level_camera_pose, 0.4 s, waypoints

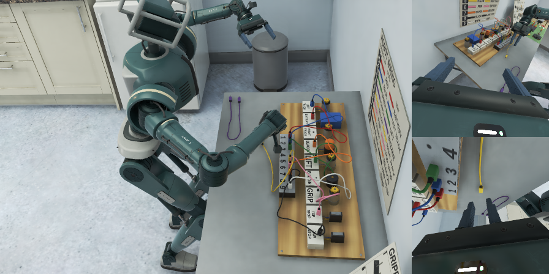R 94 1197 1292, -12 81 57, -92 13 -38, 27. L 124 1069 1753, 43 39 -81, -88 -1 -47, 110. Base. Camera 1293, -7 67 74, 99 11 0
R524799573488581557408513462027 L531767688543539419412499453110 B500500500

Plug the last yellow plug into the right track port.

R523808573484567572402500478027
